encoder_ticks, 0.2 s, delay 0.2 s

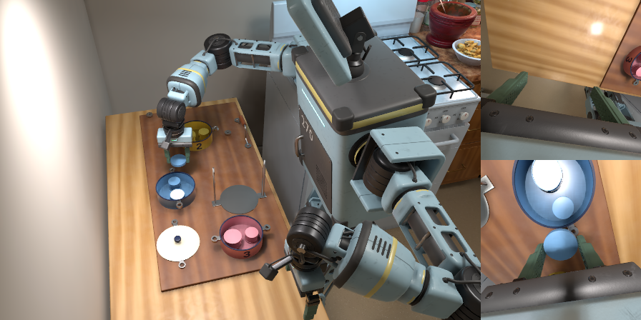R joints 92 43 -96 96 84 -80 -24, 474 -226 106, 0 0 -100, 98 -20 0, 55. L joints 105 92 -81 130 100 -102 39, 277 420 266, -1 0 -100, 0 -100 0, 110. Torso joints 511. Base. Camera 513 839 1097, -17 -70 -69, -97 23 0
3099,2532,961,3140,3005,1133,1770,55,3246,3097,1122,3531,3181,890,2490,110,511,0,0,2048

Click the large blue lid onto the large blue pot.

3085,2345,953,3025,2993,1145,1708,47,3247,3097,1124,3532,3182,889,2491,110,510,0,0,2048
